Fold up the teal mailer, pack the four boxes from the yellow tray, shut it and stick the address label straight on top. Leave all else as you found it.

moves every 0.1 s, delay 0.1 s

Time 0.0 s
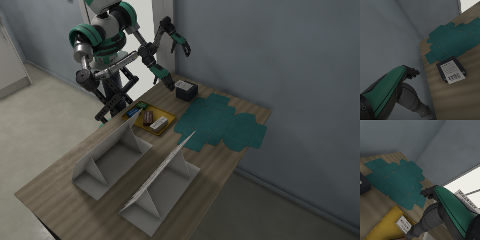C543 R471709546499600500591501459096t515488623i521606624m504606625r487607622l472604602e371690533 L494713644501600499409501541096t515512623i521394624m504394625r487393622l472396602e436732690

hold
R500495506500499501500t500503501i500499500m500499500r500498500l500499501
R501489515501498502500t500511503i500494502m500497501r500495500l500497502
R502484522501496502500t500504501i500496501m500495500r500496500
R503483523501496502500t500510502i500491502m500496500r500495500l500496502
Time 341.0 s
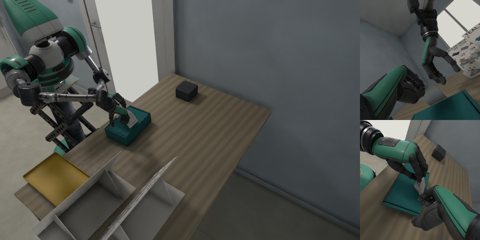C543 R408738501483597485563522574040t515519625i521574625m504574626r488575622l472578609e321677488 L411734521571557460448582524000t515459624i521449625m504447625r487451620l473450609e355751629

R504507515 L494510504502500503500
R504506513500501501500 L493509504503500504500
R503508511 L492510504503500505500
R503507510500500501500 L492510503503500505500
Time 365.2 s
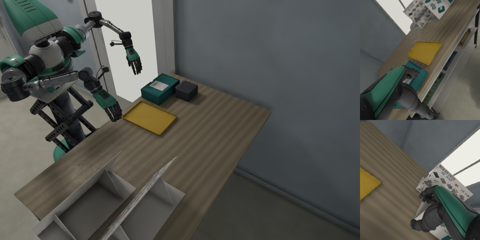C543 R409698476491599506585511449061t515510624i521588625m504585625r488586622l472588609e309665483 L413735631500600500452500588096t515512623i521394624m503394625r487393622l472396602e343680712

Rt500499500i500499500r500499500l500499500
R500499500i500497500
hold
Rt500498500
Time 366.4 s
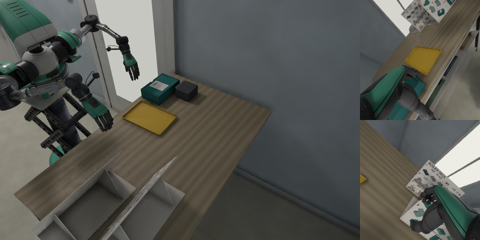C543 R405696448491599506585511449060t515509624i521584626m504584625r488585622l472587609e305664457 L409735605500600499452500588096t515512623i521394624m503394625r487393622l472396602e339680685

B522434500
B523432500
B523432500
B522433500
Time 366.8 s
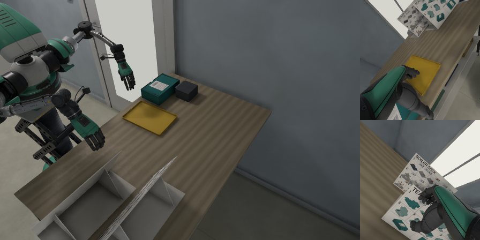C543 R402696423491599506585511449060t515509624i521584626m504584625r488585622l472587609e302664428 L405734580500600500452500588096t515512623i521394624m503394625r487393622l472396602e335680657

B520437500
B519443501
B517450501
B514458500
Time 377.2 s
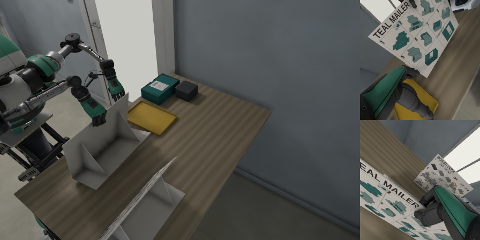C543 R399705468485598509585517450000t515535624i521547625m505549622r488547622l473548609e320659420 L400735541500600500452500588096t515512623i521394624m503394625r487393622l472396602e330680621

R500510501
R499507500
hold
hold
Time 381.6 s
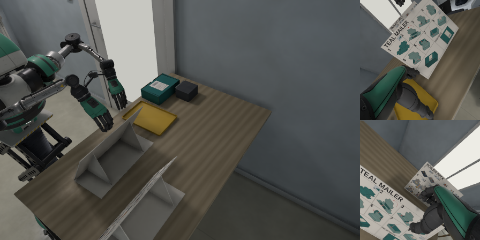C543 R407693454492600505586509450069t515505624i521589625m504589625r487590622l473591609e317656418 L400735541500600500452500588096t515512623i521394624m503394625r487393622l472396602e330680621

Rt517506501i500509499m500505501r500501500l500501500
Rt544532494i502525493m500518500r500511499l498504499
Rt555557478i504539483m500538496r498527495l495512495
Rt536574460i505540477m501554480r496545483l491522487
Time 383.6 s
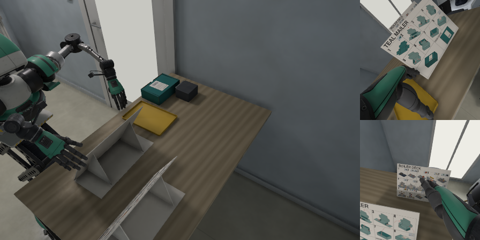C543 R384690408535579550573511432029t556604574i527644597m504653602r482645597l460620588e271672381 L400734541500600500452500588096t515512623i521394624m503394625r487393622l472396602e330680621

R489515452514509489500
R496520453513508488500
R502527454513508488500
R507533456512508488500
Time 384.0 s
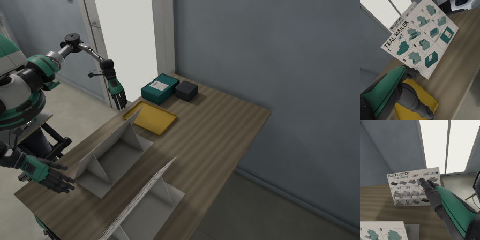C543 R383697392551564558567512427029t556604574i527644597m504653602r482645597l460620588e257681379 L400734541500600500452500588096t515512623i521394624m503394625r487393622l472396602e330681621

R510536458511508489500
R512538460510508489500
R513538461510508489500
R515537462509507489500
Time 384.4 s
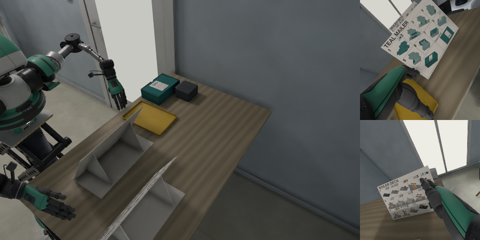C543 R387712375566546560561513422029t556604574i527644597m504653602r482645597l460620588e256688379 L400734541500600500452500588096t515512623i521394624m503394625r487393622l472396602e330681621

R517534463508507490500
R521529466507506492500
R524524470505504494500
R527519476
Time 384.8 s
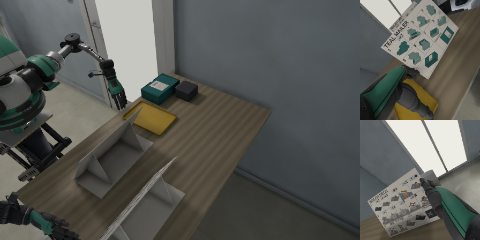C543 R395723360575532558557514419029t556604574i527644597m504653602r482645597l460620588e265698380 L400734541500600500452500588096t515512623i521394624m503394625r487393622l472396602e330681621

R529515480501502499500
R530511482e542512512
R529510484e543509515
R519506491e530505511
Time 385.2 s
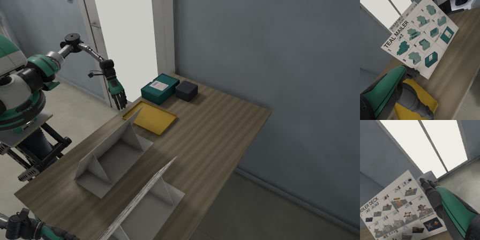C543 R407730351576531557556514418029t556604574i527644597m504653602r482645597l460620588e282704384 L400734541500600500452500588096t515512623i521394624m503394625r487393622l472396602e330680621

Re513501504
R502498502
hold
R501500503
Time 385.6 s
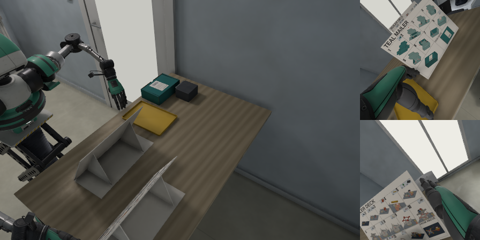C543 R408730351576531557556514418029t556604574i527644597m504653602r482645597l460620588e285704385 L400734541500600500452500588096t515512623i521394624m503394625r487393622l472396602e330680621

R502506510500499500500
R504511519
R505511523
R507508523500499500500
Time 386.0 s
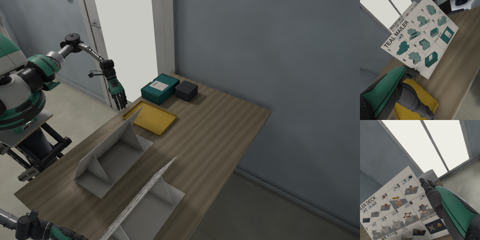C543 R410733357576531558556514418029t556604574i527644597m504653602r482645597l460620588e283706385 L400735541500600500452500588096t515512623i521394624m503394625r487393622l472396602e330680621

R510503523
R513501525
R515499526i500499501
R515500526
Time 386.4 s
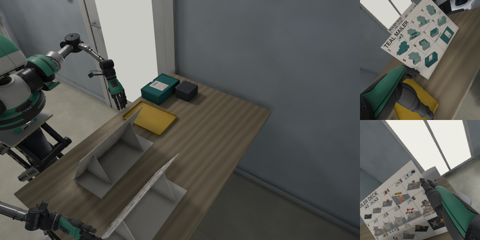C543 R415734367575531558557514419030t556604574i527644596m504653602r482645597l460620588e285705386 L400734541500600500452500588096t515512623i521394624m503394625r487393622l472396602e330680621

R515499526
R514499525i500499500e511488502
R515499525e512486503
R515499525i500499501e514484504
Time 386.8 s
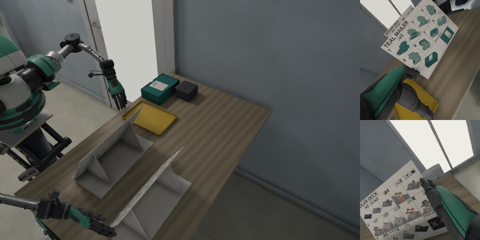C543 R421734376575531558557514419029t556604574i526644596m504653602r482645597l460620588e290700386 L400734541500600500452500588096t515512623i521394624m503394625r487393622l472396602e330680621

R515500527i500498502e516483505
R515499526i500498502e517480506
R515499526i501498502e519480507
R514499524i501500500e519479510
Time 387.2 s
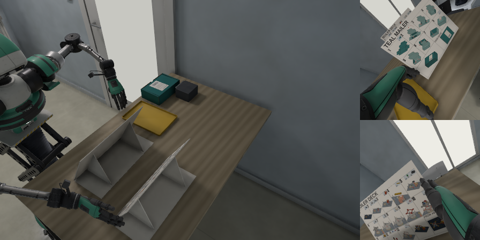C543 R427734387575531558557514419029t556604574i526643597m504653602r482645597l460621588e297693389 L400735541500600500452500588096t515512623i521394624m503394625r487393622l472396602e330681621

R512499521500500500500e517483510
R510499517e516486510
R509500515i501500501e513490509
R507499512
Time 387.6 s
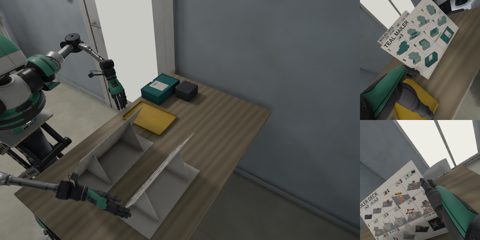C543 R432734394575530558557514419029t556604574i527644596m504653602r482645597l460621588e303687393 L400734541500600500452500588096t515512623i521394624m503394625r487393622l472396602e330680621

R504500508
Ri500499502
hold
hold
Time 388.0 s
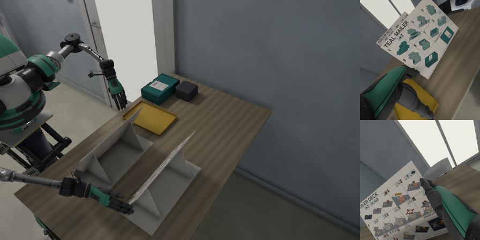C543 R433734396575531558557514419029t556604574i527644597m504653602r482645597l460621588e305685394 L400734541500600500452500588096t515512623i521394624m503394625r487393622l472396602e330681621

R491499490i500496504
R482498480i499496504
R472494470i500500499
R466489466i500503496
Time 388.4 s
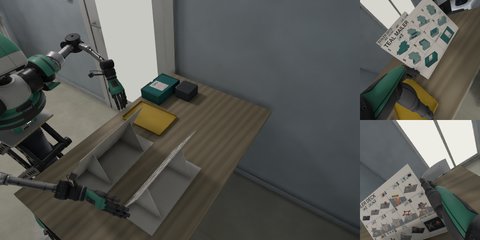C543 R427733390575531558557514419028t556604574i527640600m504653602r482645597l460621588e297687389 L400735541500600500452500588096t515512623i521394624m503394625r487393622l472396602e330681621

R462485466
R460482470
R459479476
R458477480
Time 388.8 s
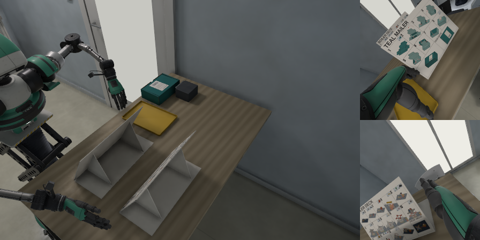C543 R408725376576531558556514419029t556604574i527643597m504653602r482645597l460621588e279688381 L400735541500600500452500588096t515512623i521394624m503394625r487393622l472396602e330681621

R458475483
R457473485
R457473486
R460475487
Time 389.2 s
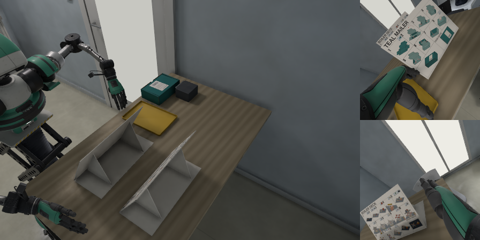C543 R391715369576531558556514419029t556604574i527643597m504653602r482645597l460621588e261685379 L400734541500600500452500588096t515512623i521394624m503394625r487393622l472396602e330681621

R474484493
R490493498
hold
hold
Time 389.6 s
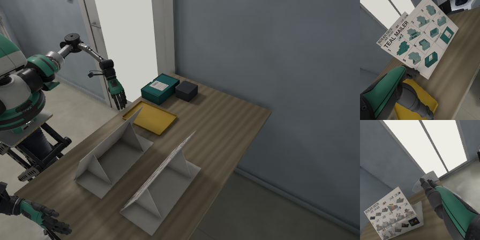C543 R386712368575531558557514419029t556604574i527643597m504653602r482645597l460621588e254685379 L400734541500600500452500588096t515512623i521394624m503394625r487393622l472396602e330681621

hold
hold
hold
hold
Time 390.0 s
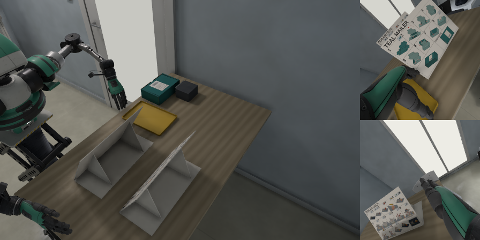C543 R386712368575531558557514419029t556604574i527643597m504653602r482645597l460621588e254686379 L400734541500600500452500588096t515512623i521394624m503394625r487393622l472396602e330681621

hold
hold
hold
hold
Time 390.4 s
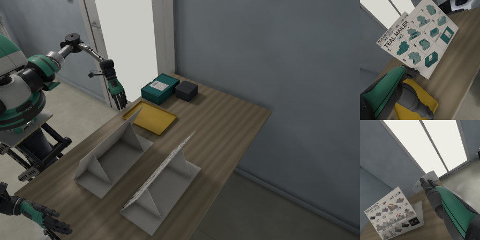C543 R386712368575531558557514419029t556604574i527643597m504653602r482645597l460621588e254686379 L400735541500600500452500588096t515512623i521394624m503394625r487393622l472396602e330681621

hold
hold
